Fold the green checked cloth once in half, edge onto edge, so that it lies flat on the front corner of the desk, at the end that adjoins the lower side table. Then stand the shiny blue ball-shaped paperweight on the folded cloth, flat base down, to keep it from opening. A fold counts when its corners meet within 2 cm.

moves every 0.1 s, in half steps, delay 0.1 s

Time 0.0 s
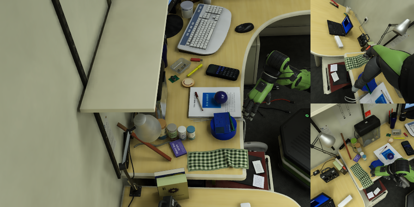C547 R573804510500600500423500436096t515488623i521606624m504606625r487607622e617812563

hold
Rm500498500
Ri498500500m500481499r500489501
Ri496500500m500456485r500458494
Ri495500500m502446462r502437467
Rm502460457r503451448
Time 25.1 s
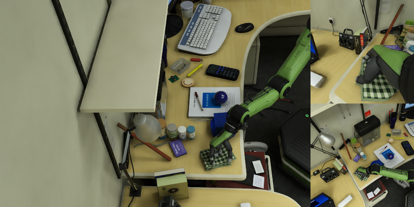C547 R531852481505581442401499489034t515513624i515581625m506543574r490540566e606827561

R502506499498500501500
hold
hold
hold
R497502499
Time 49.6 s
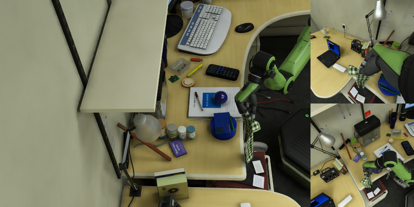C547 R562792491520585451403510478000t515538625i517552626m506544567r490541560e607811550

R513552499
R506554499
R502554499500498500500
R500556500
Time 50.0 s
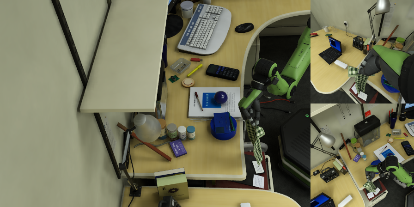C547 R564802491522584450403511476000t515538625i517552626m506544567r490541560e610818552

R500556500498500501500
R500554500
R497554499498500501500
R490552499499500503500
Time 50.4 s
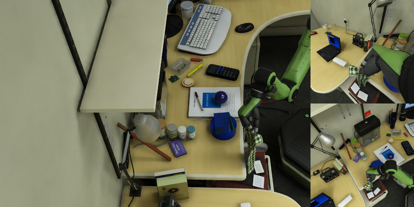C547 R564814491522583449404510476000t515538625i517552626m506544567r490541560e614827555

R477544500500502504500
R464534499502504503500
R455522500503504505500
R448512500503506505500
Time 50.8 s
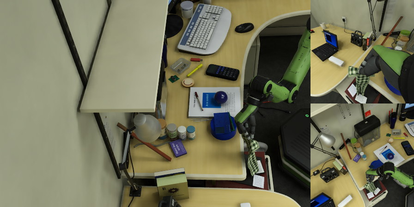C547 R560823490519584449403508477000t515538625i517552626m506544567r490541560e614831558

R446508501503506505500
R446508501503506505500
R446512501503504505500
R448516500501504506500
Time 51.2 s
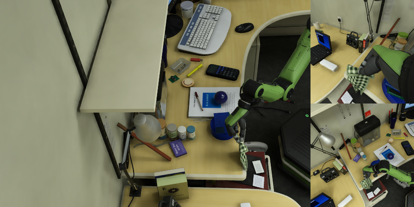C547 R548826490514586451402505481000t515538625i517552626m506544567r490541560e609828560

R451522500501504506500
R452524502502504503500
R453528501502504503500
R453530501500504504500
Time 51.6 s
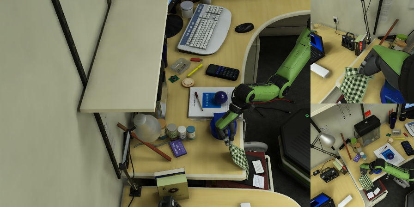C547 R538831490510587452401503483000t515538625i517552626m506544567r490541560e605825561

R453528501500504504500
R453524501502504503500
R449514501502504503500t501510497i502492497
R444506502503504505500i502491497
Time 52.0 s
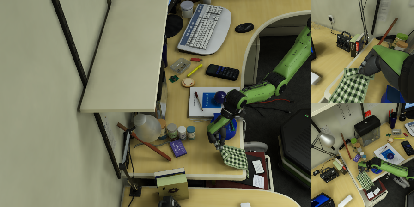C547 R528837489507588453401500486000t515538625i517552626m506544567r490541560e601820562

R444496502t501510497m500500499r500500499
R446490501500504504500
R449482501499504506500i501490496
R456478501497502507500m500500499r500501499
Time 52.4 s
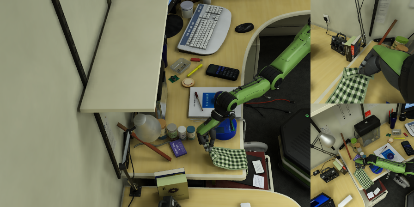C547 R515836489503589454401497489000t515539625i517552626m506544567r490541559e594804561

R464474503496502509500
R474474504495502510500
R485484502t500508498i501491497
Rm500500501r500499501
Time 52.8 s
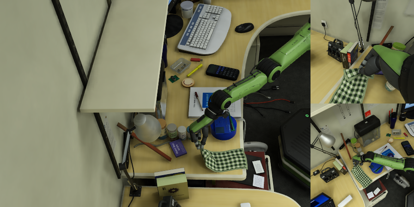C547 R508831489498588452401492490000t515539625i517553626m506544566r490542558e592797561

R498498501498500501500
Rm500500502r500499502
R500502500500500500500t501507498
hold
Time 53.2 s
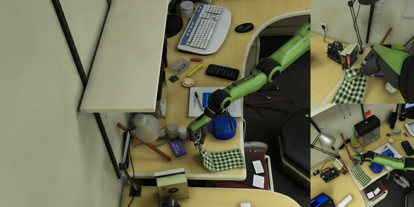C547 R507831490496587451401490490000t515540625i516553626m506544567r490541560e592798561

hold
hold
hold
R501486502
R499474503
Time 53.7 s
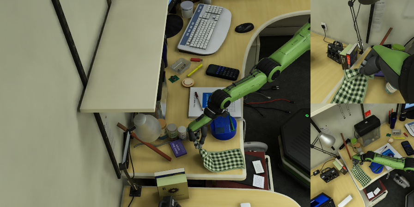C547 R507831490497587451401491490000t515540625i516553626m506544568r490541560e592797561

R498468504502500499500
R499466503
R501464502
R500468500
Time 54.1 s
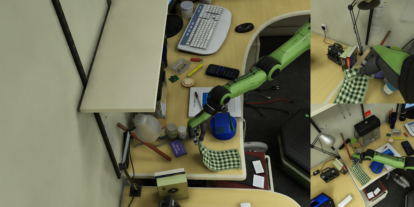C547 R507825490497587452401491490000t515540625i516553626m506544568r490541560e591794561

R503492493
R507520489
R509532487499498498500
R509532492
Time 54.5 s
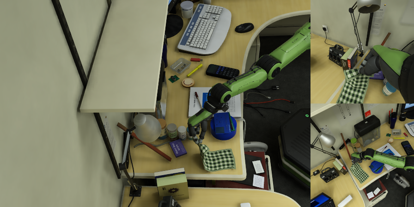C547 R508823489497587451401491490000t515540625i516553626m506544568r490541560e591793561

R508528495
R506522494
R502512496
hold
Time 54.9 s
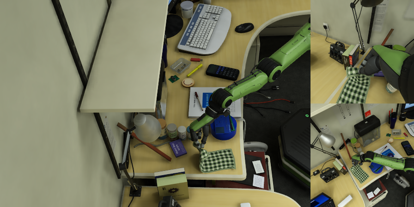C547 R509829487498587451401492489000t515540625i516553626m506544568r490541560e592796560

hold
hold
R500500500
hold
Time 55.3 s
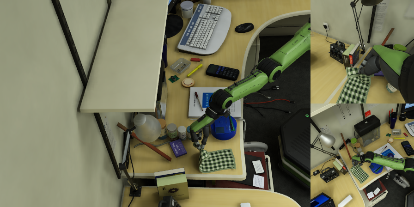C547 R509829487498587451401492489000t515540625i516553626m506544568r490541560e592797560

hold
hold
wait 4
R509496499499500498500
R520494497501500497500
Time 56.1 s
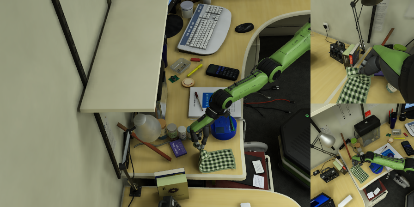C547 R509829487498587451401492489000t515540625i516553626m506544568r490541560e592797560

R526496496501498494500
R528500496
R529508498500498496500
R528514499501500494500
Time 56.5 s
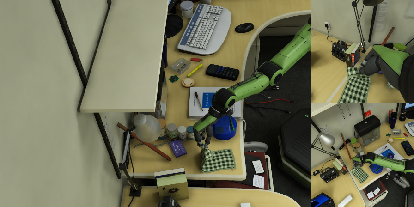C547 R514828487501587451401494489000t515540625i516553626m506544568r490541560e594803560

R524516497501500494500
R522516498501498494500
R521514499
R516512499501500497500
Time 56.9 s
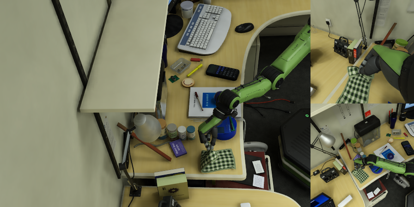C547 R520832487504588452401498488000t515540625i516553626m506544568r490541560e597810560

R509508499501500497500
hold
hold
hold
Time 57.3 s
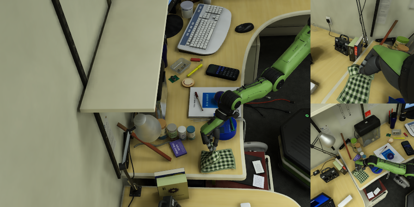C547 R522834487506588452401500488000t515540625i516553626m506544568r490541560e597812560

hold
hold
hold
R499492498
R495484496
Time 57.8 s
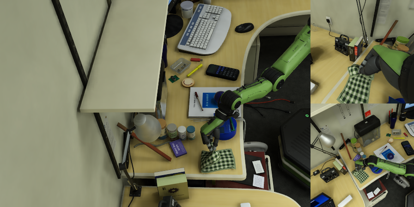C547 R522833487506588452401500488000t515540625i516553626m506544568r490541560e597811560

R492478495
R492476495
R493476497
R493478497
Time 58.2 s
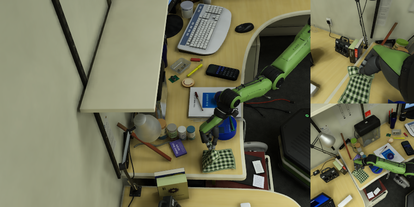C547 R520829486506588452401500488000t515540625i516553626m506544568r490541560e596806559

R494482499
R494484499
R497490499
hold
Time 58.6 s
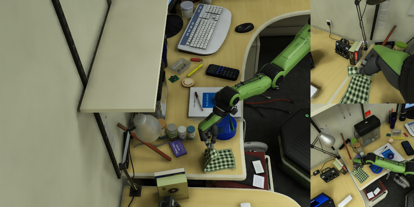C547 R519825485506588452401500488000t515540625i516553626m506544568r490541560e595803559

hold
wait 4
R504508500503496501500
R512516500504494502500
R517520501506494501500
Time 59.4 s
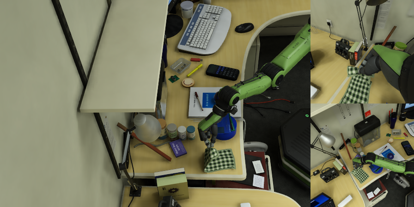C547 R519825485506588453401500487000t515540625i516553626m506544568r490541560e595803559

R517522501506494501500
R517520501506492501500
R517522501506492501500
R517522501506492501500
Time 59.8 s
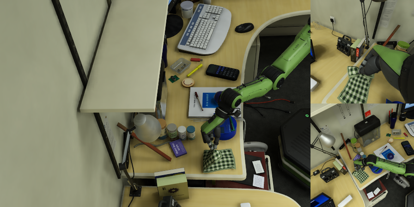C547 R523831486507590457402499481000t515540625i516553626m506544568r490541560e598809559

R518524503506492499500
R517520501504494500500
R517520501504494500500
R514516500506494501500
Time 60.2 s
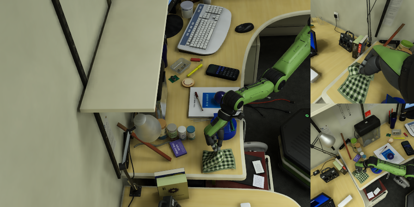C547 R527835486509592461403499477000t515540625i516553626m506544568r490541560e599813559

R512514500504494502500
R507508500
hold
hold
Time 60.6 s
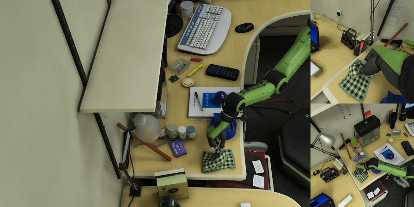C547 R529838487509593464404499473000t515540625i516553626m506544568r490541560e600816559

hold
hold
R505506497499504494500
R511514495499508487500
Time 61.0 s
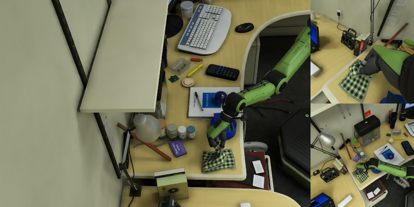C547 R529838487510593463404500473000t515540625i516553626m506544568r490541560e600816559

R516518495498510485500
R516518495496512486500
R516518495496514486500
R516516495496512486500
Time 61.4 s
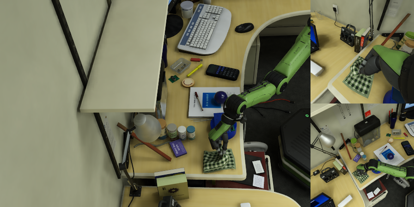C547 R532841486516591461402508480000t515540625i516553626m506544568r490541560e601816559

R514516496497512488500
R511512498496510490500
R506508499
hold
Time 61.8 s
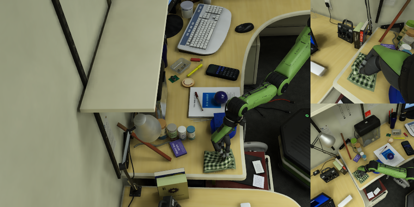C547 R535844485520588457402517488000t515540625i516553626m506544568r490541560e602817558

hold
hold
R489484505500500504500
R478470509501498506500
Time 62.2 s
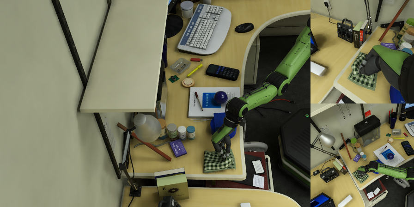C547 R536845485520588456402517489000t515540625i516553626m506544568r490541560e602817558

R471460514503498508500
R468460513502496511500
R464460511502496511500
R463462509502498511500
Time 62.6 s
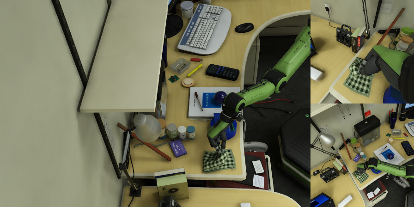C547 R529836487515589458401510487000t515540625i516553626m506544568r490541560e598811559

R463462509502498511500
R462462507502498511500
R458466505502498511500
R454470503500498512500
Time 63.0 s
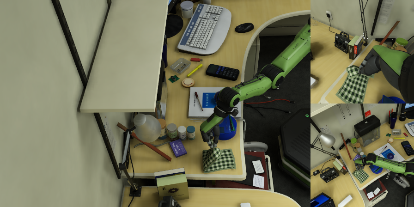C547 R521829489510591459401504485000t515540625i516553626m506544568r490541560e595804559

R453478504499498513500
R455488504496498517500
R462502503493498519500
R471514502492500517500
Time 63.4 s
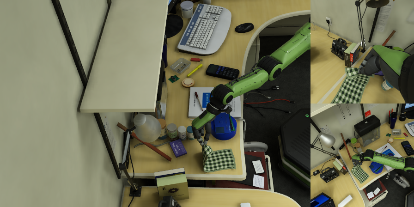C547 R512825489502591458402494483000t515540625i516553626m506544568r490541560e592793560

R484514501495500510500
hold
hold
hold
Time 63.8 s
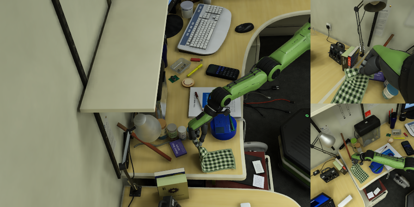C547 R507827489495589455402486483000t515540625i516553626m506544568r490541560e591795561

hold
hold
hold
hold
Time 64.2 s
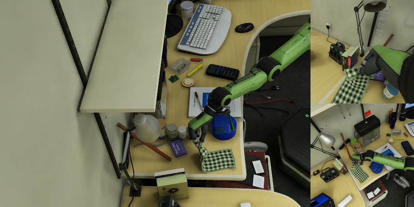C547 R507827489495589455402486483000t515540625i516553626m506544568r490541560e591795561

hold
hold
R512504500501500497500
R523508500503500493500
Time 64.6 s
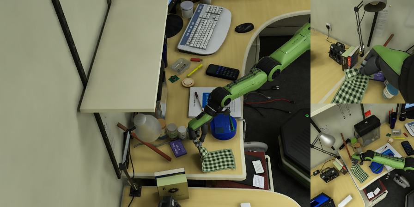C547 R508827489495589455402486483000t515540625i516553626m506544568r490541560e592797561

R532510499504500491500
R535510499501500490500
R537512498501502490500
R535512499503500489500
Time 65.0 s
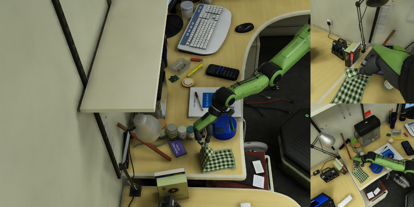C547 R514829489500590456402493484000t515540625i516553626m506544568r490541560e594803561

R536512497503500489500
R536514497503500489500
R533516496504500491500
R531520497504500491500
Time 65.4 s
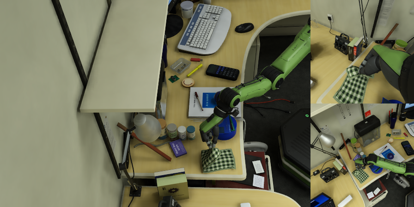C547 R522832489507590458401501484000t515540625i516553626m506544568r490541560e596809560

R530522495503500489500
R529524494503500489500
R527524495502500492500
R526526496502500492500
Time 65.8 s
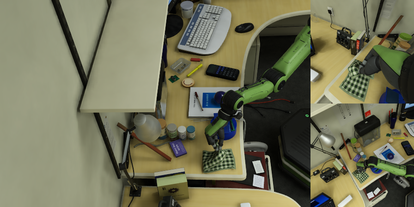C547 R529837488515590460402509484000t515540625i516553626m506544568r490541560e599814559

R523528495504500491500
R520526494504500491500
R517524497502502492500
R515520498501502494500
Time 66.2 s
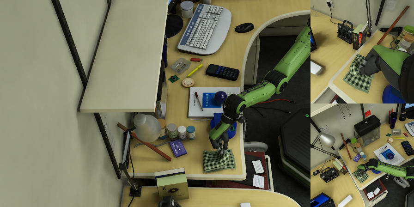C547 R534843487520590462402515485000t515540625i516553626m506544568r490541560e601816559

R508512497501500497500
hold
hold
hold
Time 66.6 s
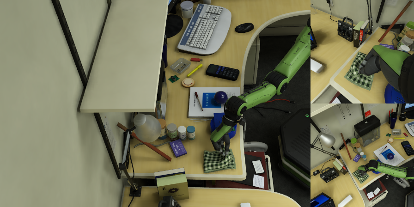C547 R535845487521590462403517485000t515540625i516553626m506544568r490541560e601816558

hold
hold
hold
hold
hold
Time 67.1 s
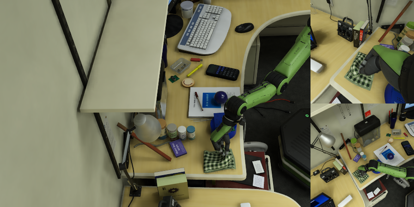C547 R535845487521590462403517485000t515540625i516553626m506544568r490541560e601816558

hold
R501500494497502499500
R503502489496504498500
R505504485496504498500
R504504483494504499500
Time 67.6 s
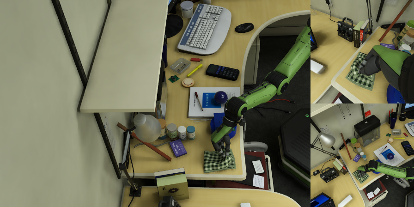C547 R535845485522589459402518487000t515540625i516553626m506544568r490541560e602816558

R503508486494504499500
R504510491494504499500
R506512494
R505510497497502499500
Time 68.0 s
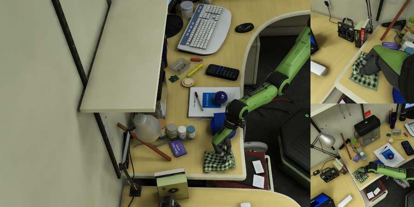C547 R536847483521587456402518489000t515540625i516553626m506544568r490541560e602816557

R502506499497502499500
hold
R500500500
hold
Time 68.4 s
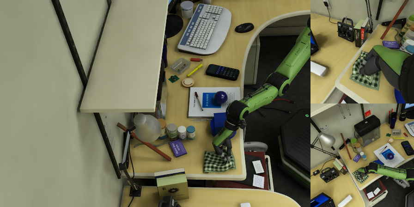C547 R536848482521587454402518489000t515540625i516553626m506544568r490541560e603818558

hold
hold
R500504504501498502500
R500506512500496504500
R500510514501496506500
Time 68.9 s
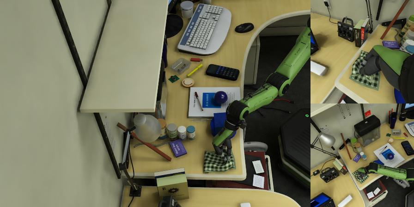C547 R536848483520587455402517489000t515540625i516553626m506544568r490541560e603818558

R502512515501496506500
R504512514501496506500
R505514511500496507500
R506514510500496507500
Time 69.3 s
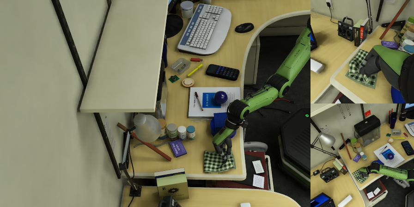C547 R537851486518588456402513486000t515540625i516553626m506544568r490541560e605824560

R508514509500494504500
R509512506500496504500
R507510503500496504500
R504506502
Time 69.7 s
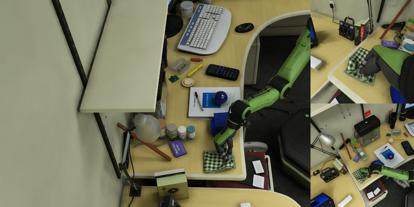C547 R538854488515589457402508482000t515540625i516553626m506544568r490541560e607829562

hold
hold
R506502501
R508502502
R508502502
